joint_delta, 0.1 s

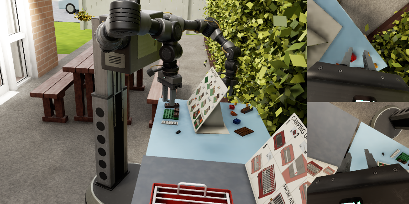R joints 122 46 -119 136 -71 11 116, 395 -300 317, 0 0 -100, -86 51 0, 41. L joints 84 59 -122 82 -52 2 82, 472 525 73, 1 -2 -100, 54 84 -1, 32. Torso joints 789. Base. Camera 844 -1342 804, -41 82 -40, 89 46 3

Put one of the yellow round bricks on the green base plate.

R500500500501500500500500 L466520519464584527455500 B500500500
